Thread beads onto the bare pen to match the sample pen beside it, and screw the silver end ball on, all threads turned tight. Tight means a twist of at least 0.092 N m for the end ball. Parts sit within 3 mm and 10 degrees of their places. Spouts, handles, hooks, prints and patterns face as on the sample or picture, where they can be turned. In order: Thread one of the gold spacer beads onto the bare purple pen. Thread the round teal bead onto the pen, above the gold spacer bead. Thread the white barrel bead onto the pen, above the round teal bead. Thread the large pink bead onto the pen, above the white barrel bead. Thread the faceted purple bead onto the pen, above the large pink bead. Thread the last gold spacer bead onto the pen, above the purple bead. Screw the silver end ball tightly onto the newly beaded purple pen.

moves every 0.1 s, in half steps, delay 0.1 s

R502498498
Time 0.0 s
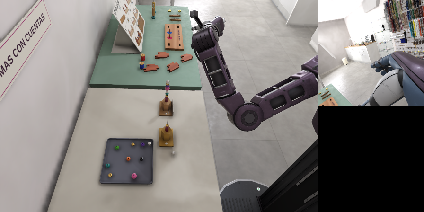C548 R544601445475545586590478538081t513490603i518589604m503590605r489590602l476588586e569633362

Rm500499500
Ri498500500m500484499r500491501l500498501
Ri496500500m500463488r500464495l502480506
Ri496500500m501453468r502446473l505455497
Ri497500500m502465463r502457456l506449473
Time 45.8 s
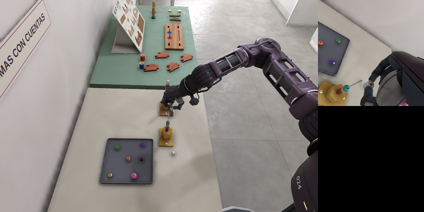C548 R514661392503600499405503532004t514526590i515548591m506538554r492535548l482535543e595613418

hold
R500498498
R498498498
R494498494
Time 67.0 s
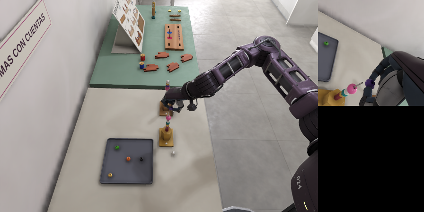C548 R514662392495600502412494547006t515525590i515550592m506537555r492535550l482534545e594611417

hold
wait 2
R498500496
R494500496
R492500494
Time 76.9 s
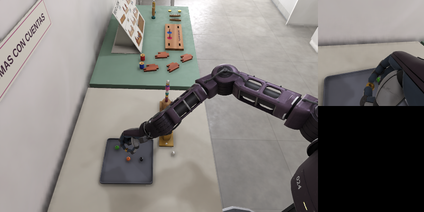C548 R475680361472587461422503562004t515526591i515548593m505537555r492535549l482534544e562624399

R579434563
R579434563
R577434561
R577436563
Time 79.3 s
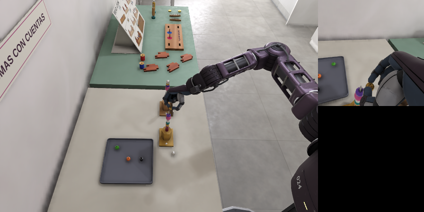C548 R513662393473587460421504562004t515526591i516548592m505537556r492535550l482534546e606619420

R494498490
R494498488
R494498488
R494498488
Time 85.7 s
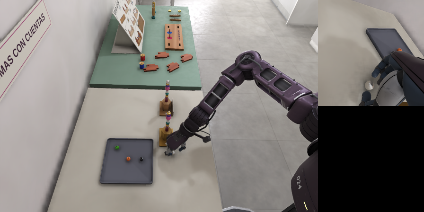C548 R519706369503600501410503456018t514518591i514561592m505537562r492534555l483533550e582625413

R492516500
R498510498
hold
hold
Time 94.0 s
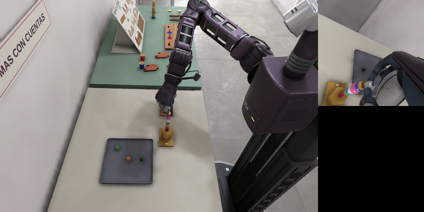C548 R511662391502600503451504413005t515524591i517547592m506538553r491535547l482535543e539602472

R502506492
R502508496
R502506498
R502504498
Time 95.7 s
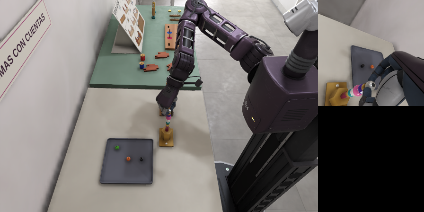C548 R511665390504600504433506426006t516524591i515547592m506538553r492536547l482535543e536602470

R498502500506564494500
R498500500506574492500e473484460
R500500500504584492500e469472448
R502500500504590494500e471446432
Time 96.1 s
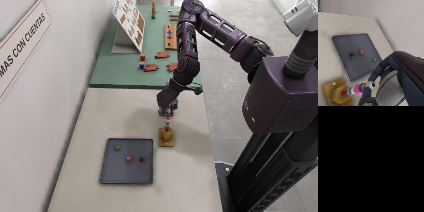C548 R511665390512599504407512467006t516524591i516547592m506538553r492536547l482535543e531599462

R502500500502594496500e479422416
R502500500500594498500e490410402
R502500502500596500500e500410394
R502500502500596500500e504426398
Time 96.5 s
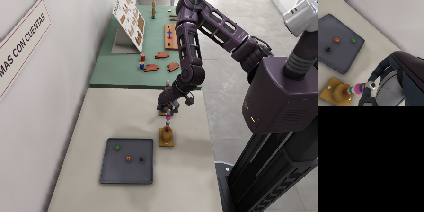C548 R511665391514599496406514529006t516524591i516546591m506538553r492536547l482535543e528583444

R504500502502596500500e506444404
R504500502500594500500e501468422
R504500500500594500500e505474428
R504500500500594500500e503484440
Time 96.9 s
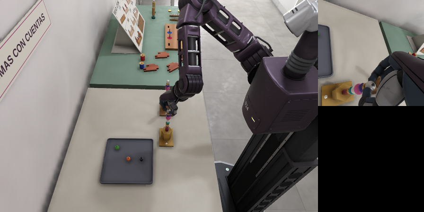C548 R511665391508599488444514581006t516524591i516547592m506538553r492536547l482535543e529574427

R506500498500594500500t498503498
R506500498500594500500
R506500498500594498500e490514484
R506500498500592498500
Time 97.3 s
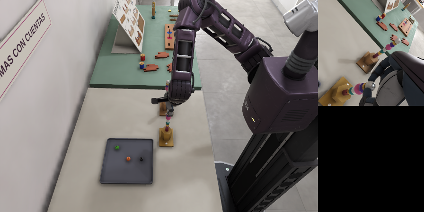C548 R512665391499599486505514599006t514524591i515547592m506538553r492536547l482535543e528575421

R506500496500592500500e486522506
R506500496500594500500
R504500496500594500500
R504500496500594500500
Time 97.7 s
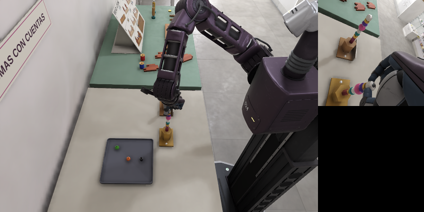C548 R512665391491599489564514576006t514524591i515547592m506538553r492536547l482535543e525579423

R504500494500594500500e498506520
R502500494500592500500
R502500494500594500500e499512542
R502500494500594500500e495530566
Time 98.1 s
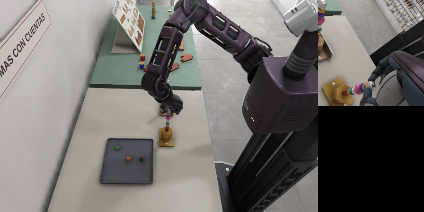C548 R512665390486599497597514521006t514524591i515547592m506538553r492536547l482535543e525580428

R500500496500594500500e497542584
R500500496500592500500e501546588
R500500496500592500500e507546586
R500500496500594500500e515544582
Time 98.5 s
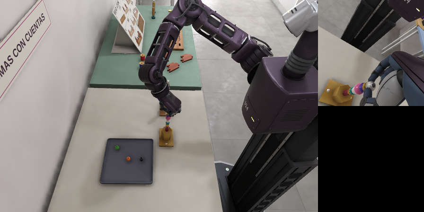C548 R512665390487599506590514458006t514524591i515547592m506538553r492536547l482535543e525589445

R500500496500594500500e521534572
R500500496500594500500e525520560
R498500496500594500500e527510552
R498500496500594500500e529504548
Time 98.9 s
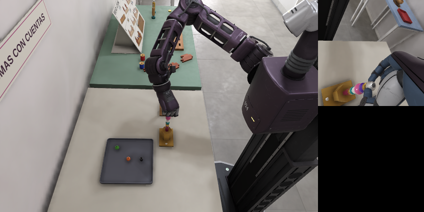C548 R512665390493599512546514412006t514524591i515547592m506538553r492536547l482535543e530593457

R498500498500586500500
R500500498500578500500
R500500498500560500500
R500500498500546500500
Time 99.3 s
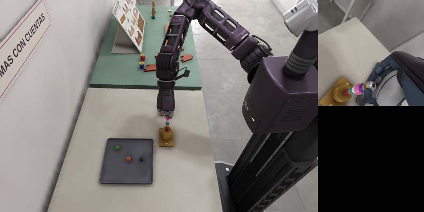C548 R511665389500599514495514401006t514524591i515547592m506538553r492536547l482535543e534588460

R500500500500526500500
hold
hold
hold
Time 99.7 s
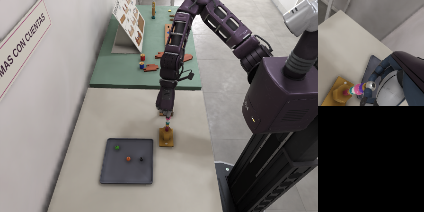C548 R511665390502599513483513402006t514524591i515547592m506538553r492536547l482535543e535584459

Rt501503497i501494497
hold
hold
R502502498
hold
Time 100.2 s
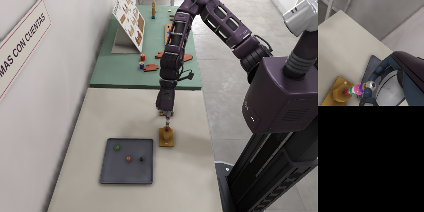C548 R511665390502599513483514402006t515524591i515547592m506538553r492536547l482535543e535584458

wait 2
Rt500502499i501497499
Rt500500501i500499500
Rt500498500i500502500
Rt499495500i499504500
Rt499490500i498514500m500499502r500500501l500500501
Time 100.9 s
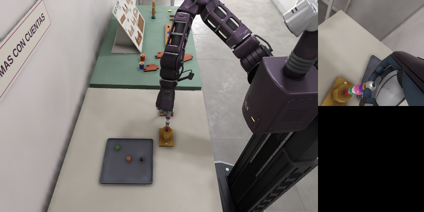C548 R511665390502599514484514402009t514522591i515549592m506538553r492536547l482535543e535584458

Rt497488499i497520499m500499506r500499504l500499503
Rt499493499i498514499m500498506r500499503
R502498498t500498499i499506499m500500505r500499505l500499504
Rt501501500m500500504r500499504
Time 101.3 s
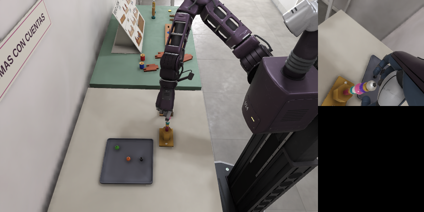C548 R511665390502599514484514402027t513512590i513567591m506536559r492535551l482534546e535584458

Ri500499500r500499504l500500502
Rm500500502r500500502l500500501
Rl500500501
R502496498r500500501
R502490498
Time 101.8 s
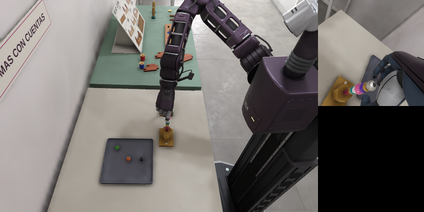C548 R511665390502599514484514402025t513513590i513566591m506536562r492534555l481534549e535584458

R502480498l501499501
R502470498
R502468498
R502476498
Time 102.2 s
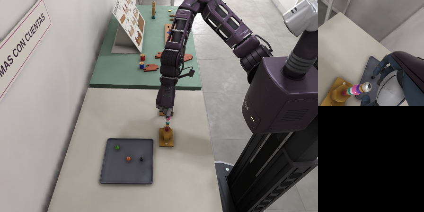C548 R511660390502599513483514402025t513513591i513566591m506536562r492534556l482533550e537583460

R500484498
hold
hold
hold
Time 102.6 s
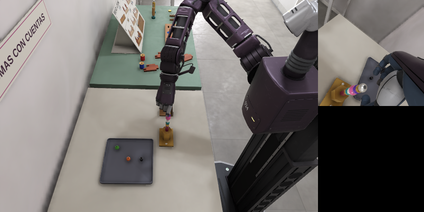C548 R511658390502599514484514402025t513513591i513566591m506536562r492534556l482533550e538582460

Rt500499501i500501502m500500501
Rt501496506i500506508m499501510
Rt502488512i502515513m498508527
Rt501481512i505519511m499532540
Rt500481506i504514505m500550531
Rt498488501i505505501m501540515
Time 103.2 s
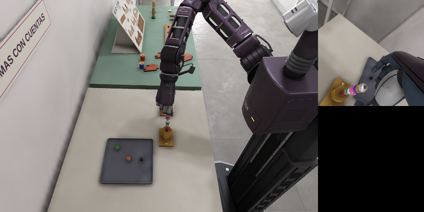C548 R511658390502599514484514402059t515498604i516585605m503554599r492534556l482533550e538583460

Rt498495499i503502500m502525502
Rm501510499
hold
R502500498500496500500t500512501i500488500m500489500
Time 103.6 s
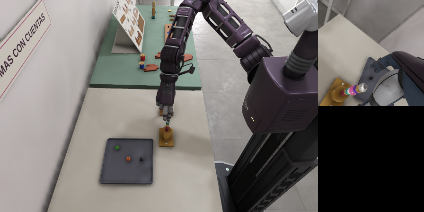C548 R511658390502599514484514402081t513490603i520587605m505588605r492534556l482533550e538583460

R502500498500490500500t500511501
R502502498500480500500t500514500i500490499m500488500
R502500498500470500500t500511500i500490500m500488500
R502502498502456500500t500513500i500487500m500488500
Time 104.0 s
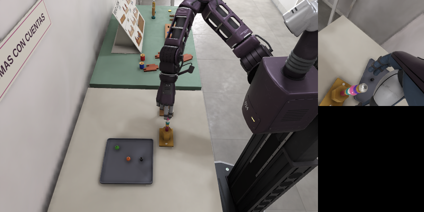C548 R511658390501599514493514401059t513503604i520574605m505576605r492534556l482533550e537586461

R502502498502442500500t500514500i500487500m500488500
R502502498500422500500t500512500i500489500m500488500
R502502498500404500500t500503500i500499500m500498500
R502502498500390500500t500507499i500497500m500496499r500500498l500500498
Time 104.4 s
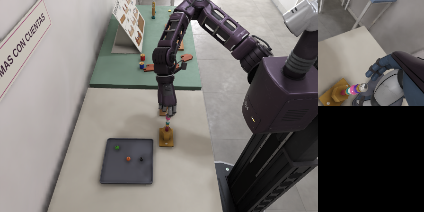C548 R511659390495599513536514408029t513518605i520559605m505561606r492534556l482533550e531594459

R502502498500386500500t500499500i500499500m500499500r500500499l500501500
R504502498500384500500t500504499i500496499m500496499e467492435
R504502500500384500500t500501500i500499500m500498500r500500501l500500501e477456420
R502500500500384502500t500503500i500498500e487436410
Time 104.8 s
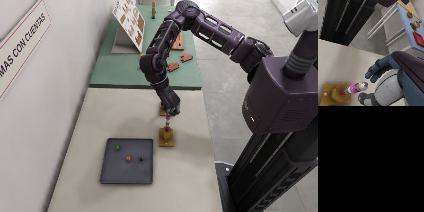C548 R511659390487599505591514461025t513521604i520557605m505558605r492534555l482533550e524594447

R502500500500386502500t500498500i500501500m500501500e497434406
R502500500500386502500t500503500i500498500m500498500e510430404
R502500500502384500500t500499500i500501500m500499500e515438410
R502500500502384500500e517452430
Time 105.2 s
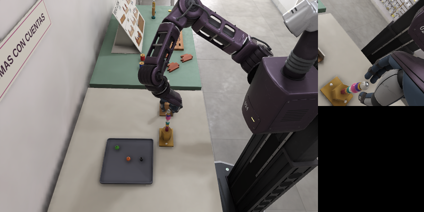C548 R511660390487599494591514538022t513522604i520557605m505557605r492534555l482533550e525581429

R500502500500386500500i500501500e515468454
R500502500500386500500m500501500e514474470
R500502498500384500500e516476484
R502500498500384500500
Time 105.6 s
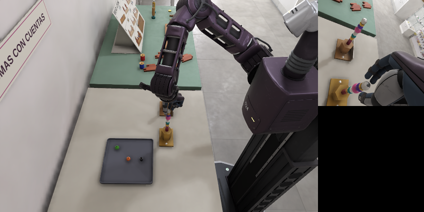C548 R511660390495599487537514592024t513521604i520558605m505557605r492534555l482533550e528575422

R502500498500386500500e514482512
R500500498500386502500e524470510
R500502496500386500500e526470518
R502502496500384500500
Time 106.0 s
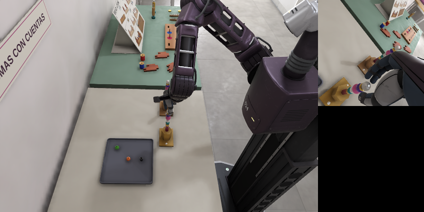C548 R511660390505599487460514591024t513521604i520558605m505558605r492534555l482533550e532570424

R502500498500386500500
R500502498500386500500e501522588
R500502498500386500500e494548608
R500502496498386500500e494578626
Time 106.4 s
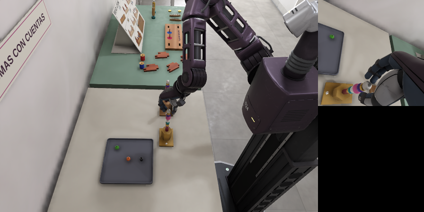C548 R512661390514599495407514535024t513521604i520558605m505558605r492534555l482533550e532574440

R502500496498386500500e504586624
R502502498500386500500e514578604
R502502498500384502500
R502502498500392502500e519552558
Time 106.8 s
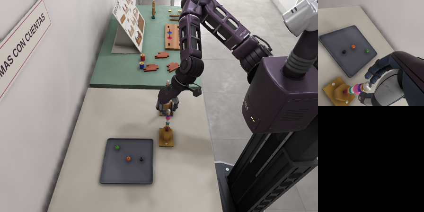C548 R512661390514599506410515459024t513521604i520558605m505558605r492534555l482533550e534589461

R502500498500408502500
R500500498500428500500
R500500498500446500500
R502502496500464500500
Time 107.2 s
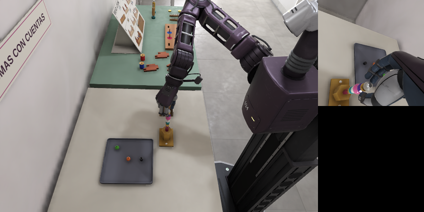C548 R512661390508599512449514415024t513521604i520558605m505558605r492534555l482533550e536594466

R502502498500482502500
R502500498
hold
hold
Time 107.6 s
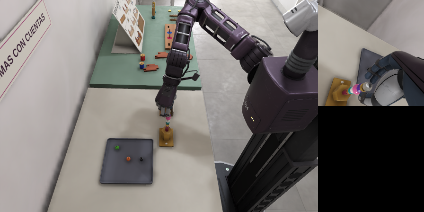C548 R512662390506599513459514410024t513521604i520558605m505558605r492534555l482533550e536595467

Rt500504500i500496500m500496500
R500500500
Ri500496500m500496500
Rt500503500i500495500m500496500
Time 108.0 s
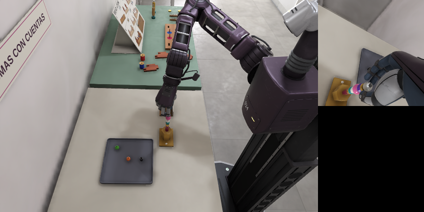C548 R511662390506599513459514410017t513524604i520554605m505554605r492534555l482533550e536595467

R502498498500500498500t500503500m500496500
Rt500503500i500495500m500496500
R502500498500506500500t500503500i500495500m500495500
R502500498500512500500t500499500i500499500m500495500
